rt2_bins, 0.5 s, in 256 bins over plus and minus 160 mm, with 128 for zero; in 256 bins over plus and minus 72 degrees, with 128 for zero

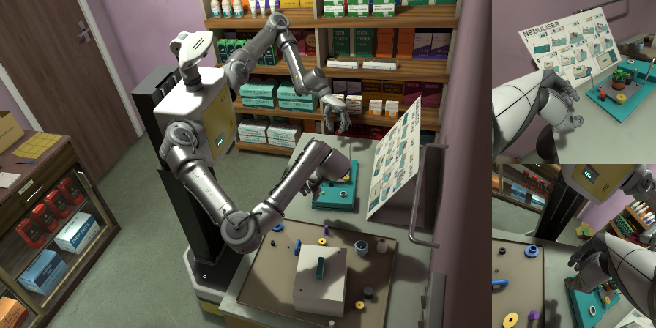R 498 -133 143, -3 3 -100, -85 53 4, 23, tips 15 31 135, 26 70 136, 6 70 135, -11 43 71. L 487 293 108, 3 -37 -93, -98 18 -11, 32, tips 15 -27 134, 26 -75 135, 7 -75 135, -11 -44 71. Base. Camera 832 -1061 1168, -39 65 -65, 91 37 -18

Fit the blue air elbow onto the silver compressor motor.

0 120 65 109 129 129 164 198 128 128 128 128 128 128 128 128 128 128 128 128 128 128 128 128 128 128 177 128 128 128 128 128 128 128 128 128 128 128 128 128 128 128
